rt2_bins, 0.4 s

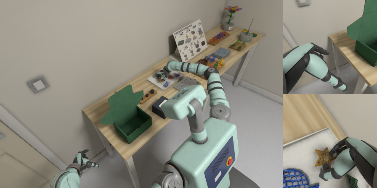R 727 -366 812, 0 0 -100, 98 21 0, 16, tips 13 17 91, 15 54 91, 5 37 56. L 442 412 974, 0 -57 -82, -100 0 0, 61, tips 13 11 103, 13 -89 104, 5 -37 63. Base. Camera 15 403 1698, 56 -43 -71, -67 -74 -8

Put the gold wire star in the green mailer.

0 123 134 189 128 128 130 213 128 128 128 128 128 128 128 128 127 128 128 128 128 128 128 63 128 128 128 128 128 128 128 128 128 128 128 128
